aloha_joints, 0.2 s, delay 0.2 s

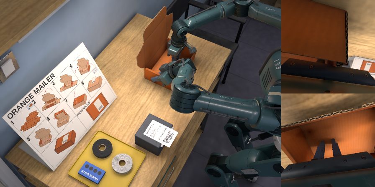R joints 84 15 -95 70 87 -82 55, 536 -56 15, 0 0 -100, -1 100 0, 22. L joints 100 25 -123 103 43 -58 101, 562 99 33, 68 0 -73, 1 100 0, 15. Torso joints 361. Base. Camera 160 909 1143, 30 -51 -81, -86 -51 0
[1.745, 0.437, -2.155, 1.800, 0.746, -1.011, 1.770, 0.13, 1.468, 0.258, -1.653, 1.216, 1.516, -1.437, 0.957, 0.20, 0.361, 0.000, 0.000, 0.000]

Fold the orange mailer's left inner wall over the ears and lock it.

[1.760, 0.449, -2.149, 1.818, 0.754, -1.028, 1.757, 0.07, 1.482, 0.265, -1.644, 1.228, 1.526, -1.463, 0.962, 0.20, 0.359, 0.000, 0.000, 0.000]
